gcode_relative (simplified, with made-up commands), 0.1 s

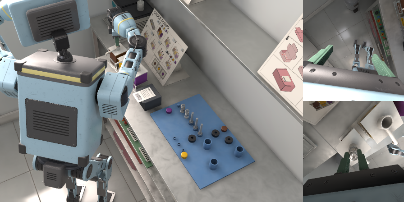R 631 -72 183, -1 -1 -100, -95 -30 2, 22. L 358 243 408, 0 0 -100, 0 -100 0, 110. Base. Camera -948 -633 1578, 64 14 -76, 22 -97 1

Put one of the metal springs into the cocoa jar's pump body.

T1 G91 G1 X-0.8 Y-0.2 Z-2.5 A0.0 B0.0 C0.0 S17.6
